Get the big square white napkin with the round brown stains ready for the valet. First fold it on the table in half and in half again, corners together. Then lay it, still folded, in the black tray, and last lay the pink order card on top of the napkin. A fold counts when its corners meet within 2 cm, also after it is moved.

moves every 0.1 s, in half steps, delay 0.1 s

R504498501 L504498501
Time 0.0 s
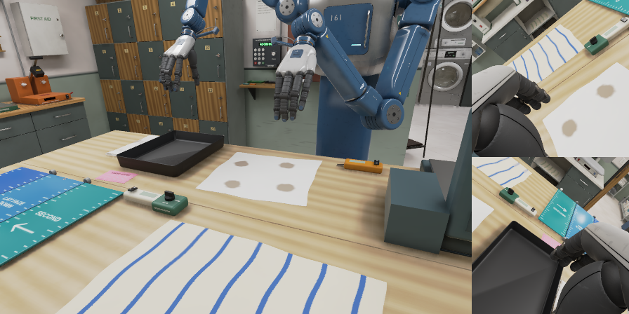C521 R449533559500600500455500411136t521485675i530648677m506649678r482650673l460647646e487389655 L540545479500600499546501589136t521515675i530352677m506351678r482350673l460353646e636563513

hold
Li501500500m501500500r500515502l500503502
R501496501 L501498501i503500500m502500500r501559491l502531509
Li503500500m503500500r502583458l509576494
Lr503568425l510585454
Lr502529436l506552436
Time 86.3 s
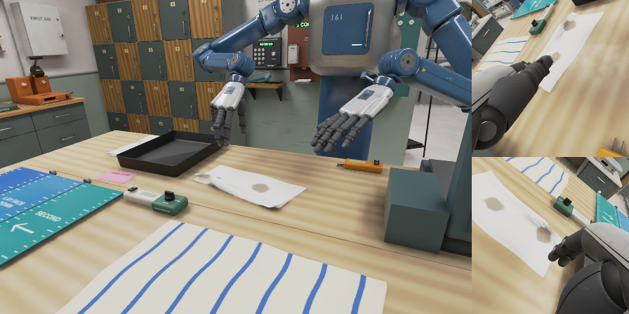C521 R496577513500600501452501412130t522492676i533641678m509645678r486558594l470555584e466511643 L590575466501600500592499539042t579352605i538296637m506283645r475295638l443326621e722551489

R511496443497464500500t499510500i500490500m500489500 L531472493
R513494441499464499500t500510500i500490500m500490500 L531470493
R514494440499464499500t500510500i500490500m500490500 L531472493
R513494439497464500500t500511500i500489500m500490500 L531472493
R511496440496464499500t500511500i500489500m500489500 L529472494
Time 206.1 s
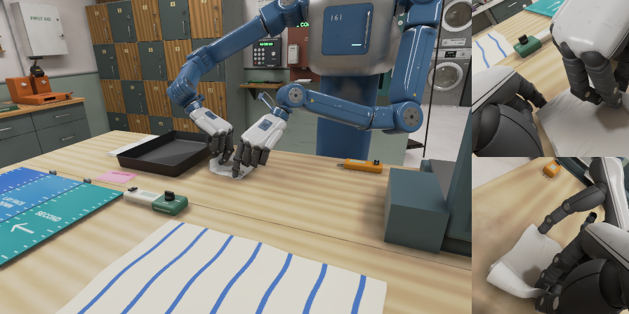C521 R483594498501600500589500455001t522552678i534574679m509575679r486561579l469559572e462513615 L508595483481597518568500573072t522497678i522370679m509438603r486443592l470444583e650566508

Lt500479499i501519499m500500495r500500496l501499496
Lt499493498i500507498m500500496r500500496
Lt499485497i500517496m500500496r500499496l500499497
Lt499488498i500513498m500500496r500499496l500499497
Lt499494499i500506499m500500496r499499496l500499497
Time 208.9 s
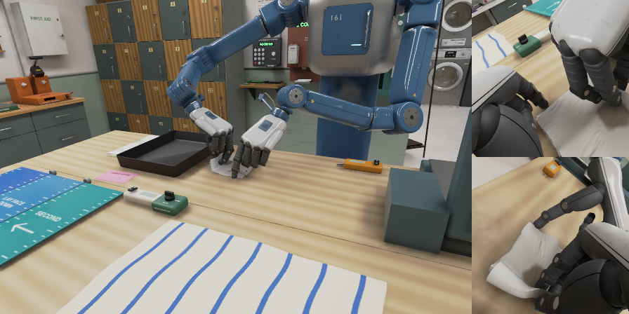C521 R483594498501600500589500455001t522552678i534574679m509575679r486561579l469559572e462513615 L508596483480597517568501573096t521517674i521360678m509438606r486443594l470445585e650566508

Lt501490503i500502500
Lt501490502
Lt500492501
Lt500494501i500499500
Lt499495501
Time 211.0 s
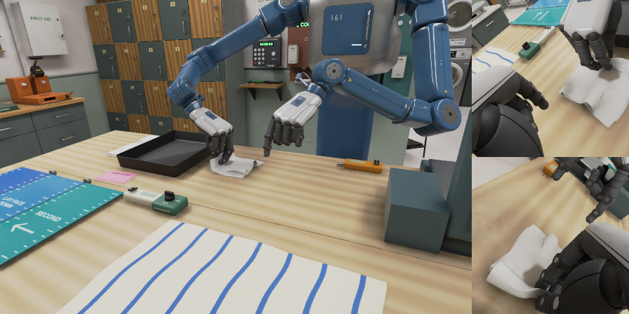C521 R483594498501600500589500455001t522552678i534574679m509575679r486561579l469559572e462513615 L538579482491599514584500555084t521506676i521362678m509438605r486443594l470445585e673563494

Lt501500500i500499500
L503498500t524486503i502488497m499500508r500500501
Lt566449493i506467487m498485545r499503520l500501506
Lt580411468i511454476m496424571r494467566l495489542
Lt549388442i514451465m498362538r490394567l482441562
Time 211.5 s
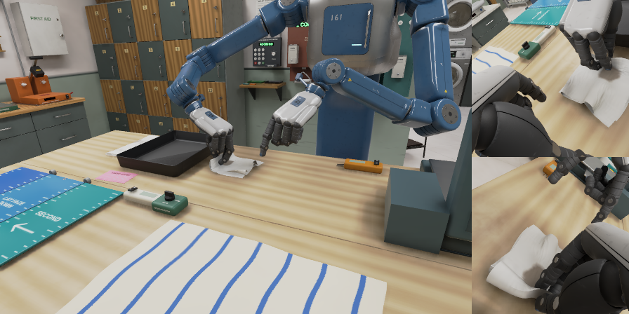C521 R483594498500600500589500455001t522552678i534574679m509575679r486561579l469559572e462513615 L538579482491599515584500555068t572473676i526337670m507432639r486446609l470446590e673563494

Lt493399438m500367487r490353514l468394532
Lt470438461l478398491
Li501496495l494448478
Lt489493497m500494494r500491490l502485488
L504500501499502501500t496498500r500497497l502494493
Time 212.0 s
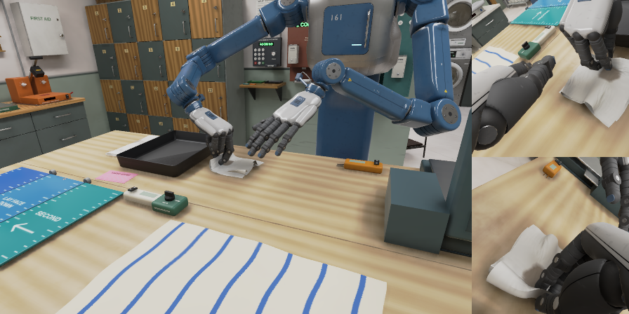C521 R483594498501600500589500455001t522552678i534574679m509575679r486561579l469559572e462513615 L538579482491599515584500555043t582354606i538297638m506284646r475296641l442332627e673563494

L507502504497508500500
L513506506497514500500
L520510510496522499500t500499499
L526514513493530499500
L528514514493534499500
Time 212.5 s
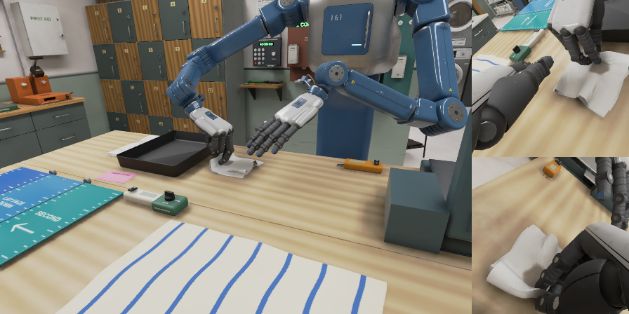C521 R483594498501600500589500455001t522552678i534574679m509575679r486561579l469559572e462513615 L541581484493599512590501543043t580353606i538296637m506282644r475294638l444326621e676562492

L530516514494536500500t502500499
L530516514494536500500t501500500
L529516516493536499500t501500500
L529516516493536499500t498499500
L528518514493536499500
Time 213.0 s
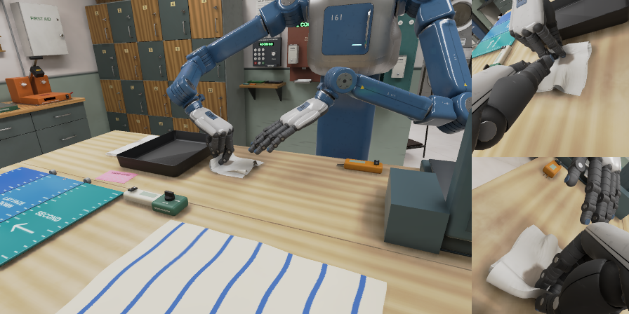C521 R483594498500600500589500455001t522552678i534574679m509575679r486561579l469559572e462513615 L548586487498600506599502510043t581353606i538296637m506282644r475294638l444326620e686557485

L523516513494536500500t495498500
L523518513496534499500t497499500
L525524514496526499500t499500500
L525532514499516499500t502501500
L519544515500508500500t502501500
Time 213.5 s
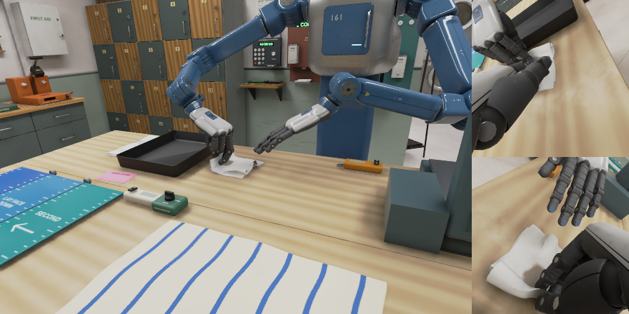C521 R483594498501600500589500455001t522552678i534574679m509575679r486561579l469559572e462513615 L555592490499600500598501481041t577352605i538296637m506282644r475294638l444326620e691553480

L513550515
L509544511
L506528505
L503520503
L503516503
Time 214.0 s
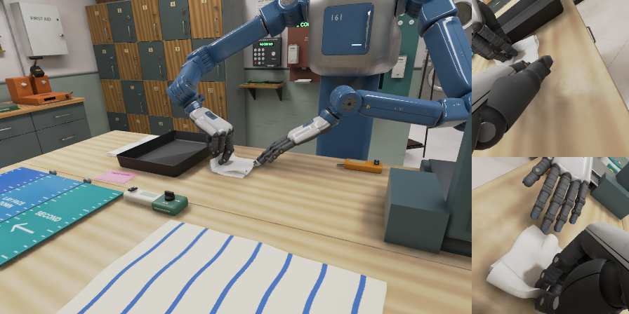C521 R483594498500600500589500455001t522552678i534574679m509575679r486561579l469559572e462513615 L557603492500600500598501479042t579353605i538296637m506282644r475294638l444326620e695555483

L503508500
hold
Lm500501501
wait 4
L501500501
Lm500501501
hold
